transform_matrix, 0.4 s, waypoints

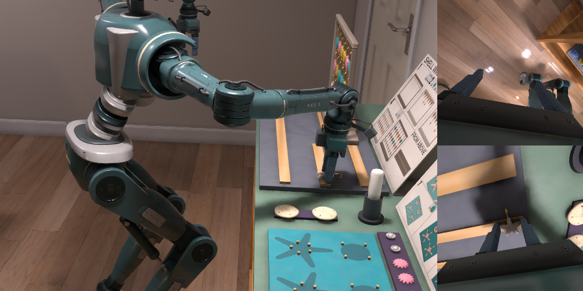R 364 -523 41, -6 5 -100, -47 -88 -2, 43. L 362 431 130, 0 0 -100, 0 -100 0, 110. Base. Camera -469 -1621 722, 39 82 -41, 91 -42 2
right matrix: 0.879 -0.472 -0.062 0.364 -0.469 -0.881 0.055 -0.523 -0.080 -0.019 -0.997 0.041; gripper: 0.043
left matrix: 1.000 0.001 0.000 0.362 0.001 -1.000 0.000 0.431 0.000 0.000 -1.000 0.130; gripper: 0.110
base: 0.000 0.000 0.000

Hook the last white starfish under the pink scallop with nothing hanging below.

right matrix: 0.872 -0.467 0.150 0.377 -0.464 -0.884 -0.052 -0.496 0.157 -0.024 -0.987 0.079; gripper: 0.036
left matrix: 1.000 0.001 0.001 0.362 0.001 -1.000 0.000 0.431 0.001 0.000 -1.000 0.130
